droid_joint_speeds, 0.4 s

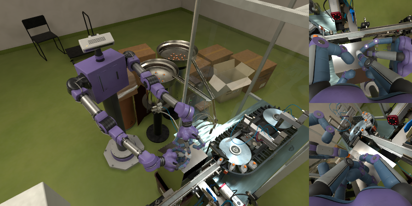R joints 60 0 34 84 -76 127, 899 -38 36, 45 81 -38, -19 -33 -93, 0, tips 0 22 148, 8 0 178, 0 -23 104, -43 0 179. L joints 82 -15 19 33 -86 151, 893 -16 92, 41 -28 -87, 28 -87 41, 14, tips 0 -1 179, 34 0 132, 0 -34 132, -34 0 132. Camera 1121 -563 1089, -49 51 -71, 73 68 -2

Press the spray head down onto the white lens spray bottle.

[0.01, 0.00, -0.02, 0.00, 0.01, -0.01, 1.00, 0.000, 0.000, 0.000, -0.007, 0.000, -0.001, 0.000, 0.000, 0.000, 0.000, 0.000, 0.000, 0.03, 0.00, -0.12, -0.03, 0.12, -0.05, 0.94, 0.000, -0.009, -0.005, 0.000, 0.000, 0.000, 0.000, 0.000, 0.000, 0.000, 0.000, 0.000]
